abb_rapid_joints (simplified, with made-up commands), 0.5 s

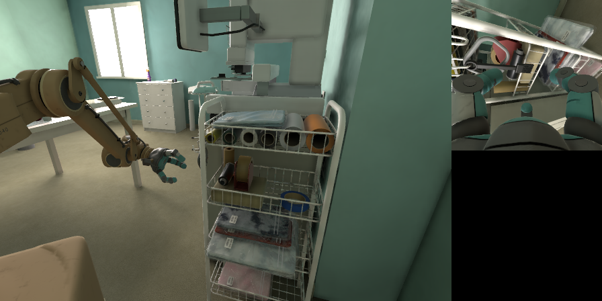R joints 25 81 136 -68 102 -71, 534 -449 745, -57 -74 -36, 41 13 -91, 80, tips 0 -51 119, 43 25 119, -43 25 119. Torso joints 13. Camera -250 -277 1121, 84 -41 -36, -44 -90 0
MoveAbsJ [24.7,80.7,136.4,-68.4,102.0,-71.2], v10, fine, tool0;
g_MoveTo 79.8;
Set_thumb [0.0,-50.9,119.4];
Set_index [43.2,24.9,119.3];
Set_middle [-43.4,25.1,119.5];
Set_torso [12.6];

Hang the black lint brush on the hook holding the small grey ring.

MoveAbsJ [21.0,79.9,133.3,-68.1,105.5,-69.9], v150, fine, tool0;
g_MoveTo 84.2;
Set_thumb [0.0,-52.4,119.4];
Set_index [45.3,25.9,119.2];
Set_middle [-45.5,25.9,119.4];
